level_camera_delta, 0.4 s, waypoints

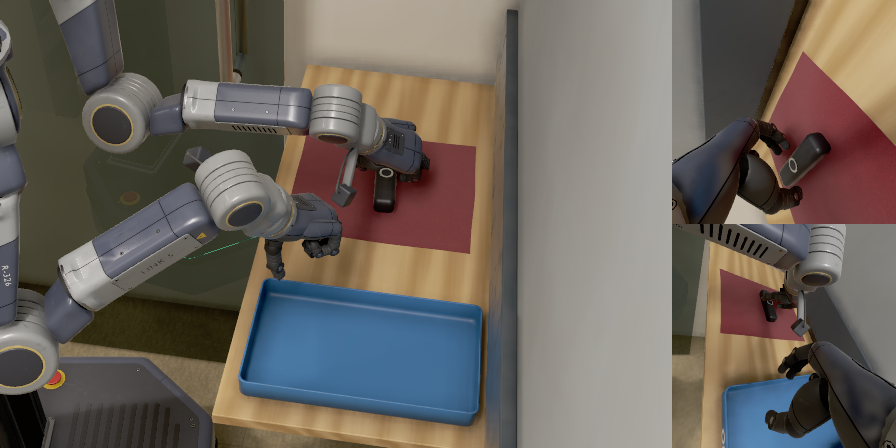R -15 908 824, 0 100 1, 71 -1 70, 52, tips 15 13 124, 24 80 125, 6 80 125, -10 40 67, -22 39 60. L 114 977 1078, -13 81 58, -99 -15 -1, 51, tips 15 -14 124, 24 -80 125, 7 -80 125, -10 -39 64, -21 -40 57. Base. Camera 1029, 3 71 70, 100 -4 0

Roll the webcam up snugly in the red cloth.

R506540613501501499501t500500500i500500500m500500500r500500500l500500500 L449498570463462482501t500501500m500499500r500499501l501501503 B500500500
